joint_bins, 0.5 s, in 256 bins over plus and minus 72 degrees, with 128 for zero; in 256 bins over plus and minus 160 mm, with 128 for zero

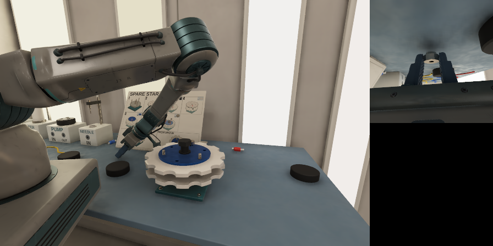R joints 83 74 61 118 -31 37 -88, 447 -97 888, 17 69 -71, -97 23 -1, 24. Torso joints 600. Base. Camera -269 -328 1172, 97 -5 -23, -6 -100 -2

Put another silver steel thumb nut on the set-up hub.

128 129 127 128 127 127 128 47 128 128 128 128
